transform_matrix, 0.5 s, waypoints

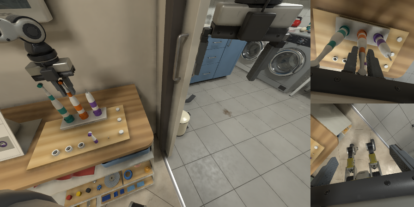R 394 -88 1169, 0 0 -100, 0 -100 0, 110. L 390 426 1023, 0 0 -100, 52 -85 0, 20. Base. Camera 120 18 1303, 70 15 -70, 21 -98 0
right matrix: 1.000 -0.002 0.001 0.394 -0.002 -1.000 0.000 -0.088 0.001 0.000 -1.000 1.169; gripper: 0.110
left matrix: 0.852 0.524 0.001 0.390 0.524 -0.852 0.003 0.426 0.003 -0.001 -1.000 1.023; gripper: 0.020
base: 0.000 0.000 0.000

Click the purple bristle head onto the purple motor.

right matrix: 1.000 -0.001 0.001 0.394 -0.001 -1.000 0.000 -0.088 0.001 0.000 -1.000 1.169
left matrix: 0.852 0.524 0.002 0.390 0.524 -0.852 0.001 0.426 0.003 0.000 -1.000 1.041; gripper: 0.027
